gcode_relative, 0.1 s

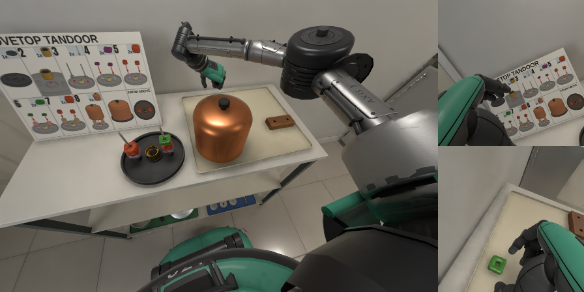R 680 -217 91, 34 -4 -94, -14 -99 -1, 29, tips 15 16 124, 15 77 126, 6 44 74, -10 40 66, -22 39 60. L 396 271 365, 34 -25 -91, -94 0 -35, 96, tips 15 12 123, 21 -106 124, 4 -106 125, -13 -107 122, -28 -104 102. Base. Camera 147 -28 444, 53 -24 -81, -34 -94 6

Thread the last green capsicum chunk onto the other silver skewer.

T1 G91 G1 X0.7 Y-1.2 Z-2.2 A0.0 B0.0 C0.0 S29.6
